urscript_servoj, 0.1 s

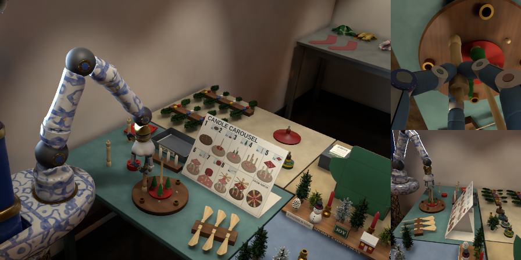R joints 9 16 -13 129 4 33 12, 391 -128 875, 4 -3 -100, 80 -60 5, 7, tips 0 -8 145, 10 6 145, -13 8 145. Torso joints 492. Base. Camera -660 -1124 1937, 70 50 -51, 62 -78 9
servoj([0.1569, 0.2730, -0.2188, 2.2505, 0.0748, 0.5765, 0.2172])
rq_move(243)
set_thumb([0.000, -0.008, 0.145])
set_index([0.010, 0.006, 0.145])
set_middle([-0.013, 0.008, 0.145])
set_torso([0.492])
set_base([0.000, 0.000, 0.0000])

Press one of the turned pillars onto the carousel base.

servoj([0.1598, 0.2859, -0.2160, 2.2524, 0.0801, 0.5622, 0.2127])
rq_move(180)
set_thumb([-0.001, 0.021, 0.123])
set_index([-0.030, -0.013, 0.104])
set_middle([0.028, -0.016, 0.101])
